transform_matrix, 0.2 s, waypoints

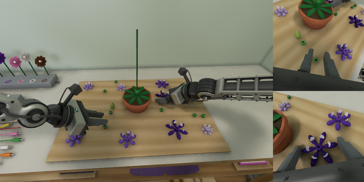R 539 -237 28, 63 39 -67, 53 -85 0, 91. L 429 51 68, 28 -69 -67, -93 -38 0, 26. Base. Head -11 42. Camera 122 -16 463, 73 -14 -67, -19 -98 0
right matrix: 0.566 0.529 0.632 0.539 0.356 -0.848 0.392 -0.237 0.743 0.003 -0.669 0.028; gripper: 0.091
left matrix: 0.252 -0.927 0.279 0.429 -0.623 -0.376 -0.686 0.051 0.741 0.000 -0.672 0.068; gripper: 0.026
base: 0.000 0.000 0.000
head: -0.194 0.734

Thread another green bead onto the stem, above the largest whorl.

right matrix: 0.557 0.551 0.621 0.540 0.370 -0.834 0.409 -0.231 0.743 0.003 -0.669 0.054; gripper: 0.088
left matrix: 0.252 -0.927 0.279 0.429 -0.622 -0.376 -0.686 0.051 0.741 0.000 -0.672 0.068
